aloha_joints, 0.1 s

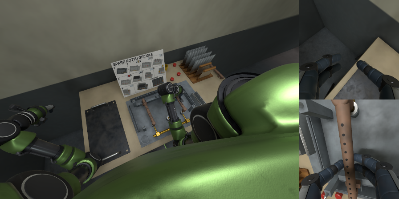R joints 5 -11 130 -59 -102 -117, 366 -378 90, 1 -30 -95, 1 95 -30, 15, tips 0 -17 144, 12 15 147, -12 15 146. L joints 36 10 139 43 -106 110, 482 415 256, 47 31 -83, 62 -78 6, 30, tips 0 24 145, 12 -23 147, -12 -23 147. Torso joints 583. Base. Camera 93 -25 770, 44 -19 -88, -39 -92 0
[0.621, 0.178, 2.430, 0.757, -1.857, 1.926, 0.23, 0.000, 0.024, 0.145, 0.012, -0.023, 0.147, -0.012, -0.023, 0.147, 0.082, -0.189, 2.267, -1.027, -1.772, -2.034, 0.12, 0.000, -0.017, 0.144, 0.012, 0.015, 0.147, -0.012, 0.015, 0.146, 0.583, 0.000, 0.000, 0.000]

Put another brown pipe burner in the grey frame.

[0.622, 0.178, 2.430, 0.757, -1.857, 1.926, 0.23, 0.000, 0.025, 0.145, 0.012, -0.023, 0.147, -0.012, -0.023, 0.147, 0.113, -0.199, 2.274, -0.966, -1.757, -2.032, 0.00, 0.000, 0.005, 0.134, 0.012, -0.007, 0.137, -0.012, -0.007, 0.136, 0.583, 0.000, 0.000, 0.000]
